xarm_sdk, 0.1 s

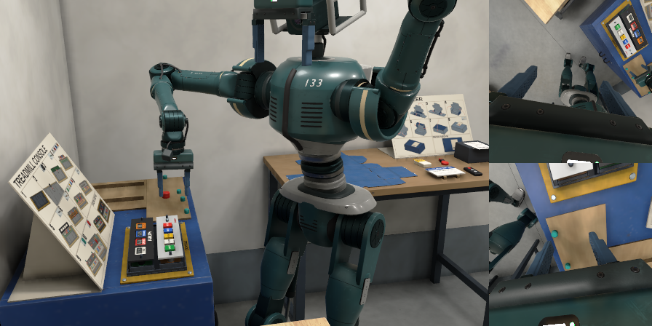R 324 -281 977, 4 -1 -100, 82 -57 4, 63. L 379 172 1385, 0 0 -100, 0 -100 0, 110. Base. Camera 1128 798 1472, -68 -67 -30, -70 72 -2
right.set_servo_cartesian([324.3, -280.6, 977.1, 177.6, -0.8, 54.9])
right.set_gripper_position(483)
left.set_servo_cartesian([379.2, 172.2, 1385.3, 180.0, 0.0, 0.0])
left.set_gripper_position(850)
base.move(0.0, 0.0, 0.0)

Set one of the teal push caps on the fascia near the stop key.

right.set_servo_cartesian([290.1, -319.0, 976.8, 178.4, -0.2, 54.9])
left.set_servo_cartesian([379.1, 172.2, 1385.3, 180.0, 0.0, 0.0])
